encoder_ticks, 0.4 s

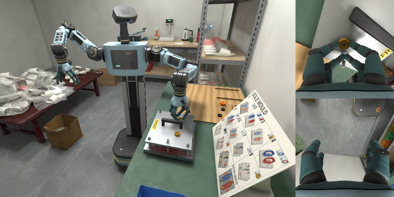R joints 25 132 -22 135 -56 71 112, 302 -360 197, 0 0 -100, 0 100 0, 112, tips 19 -66 131, 19 66 131, -19 66 131, -19 -66 131. L joints 66 60 -59 85 -104 99 -49, 515 384 99, 0 1 -100, 35 -94 -1, 21, tips 19 17 130, 19 -21 131, -19 -5 129, -19 6 129. Torso joints 684. Base. Camera 1237 321 603, -87 -12 -48, -12 99 -3
2330,3552,1802,3583,1414,2853,3319,112,19,-66,131,19,66,131,-19,66,131,-19,-66,131,2798,2729,1378,3012,868,3171,1493,21,19,17,130,19,-21,131,-19,-5,129,-19,6,129,684,0,0,2048

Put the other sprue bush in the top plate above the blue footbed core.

2327,3551,1806,3582,1414,2854,3321,112,19,-66,131,19,66,131,-19,66,131,-19,-66,131,2788,2728,1375,3008,864,3158,1490,7,19,6,126,19,-2,124,-19,11,121,-19,-9,122,684,0,0,2048
